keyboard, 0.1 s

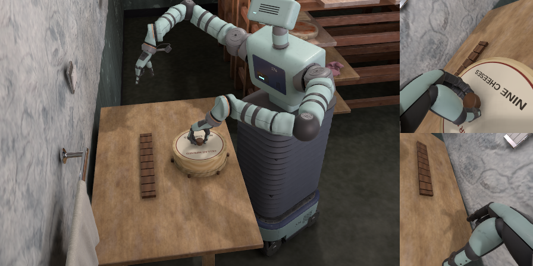R -261 902 1524, 0 100 0, -68 0 -74, 53, tips 12 -6 104, 13 84 105, 5 36 62. L -21 982 1182, -1 100 1, 100 1 -2, 22, tips 13 -21 105, 20 -56 106, 5 -55 105. Base. Camera 1098, -1 62 78, 100 2 0

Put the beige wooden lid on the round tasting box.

L> d1 f3 x15
